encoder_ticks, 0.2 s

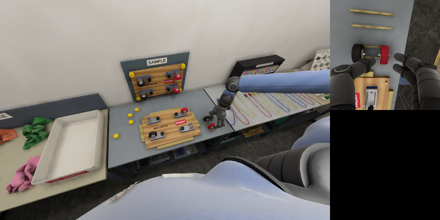R joints 94 75 -124 120 -67 -12 -52, 493 -507 92, -7 -1 -100, -100 -7 7, 43, tips 0 -34 176, 15 32 178, -15 31 178. Torso joints 848. Camera 128 -26 856, 60 -13 -79, -22 -98 -1
3120,2901,640,3415,1290,1914,1461,43,0,-34,176,15,32,178,-15,31,178,848

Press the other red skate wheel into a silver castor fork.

3119,2901,640,3416,1292,1911,1461,43,0,-34,176,15,31,178,-15,31,178,848
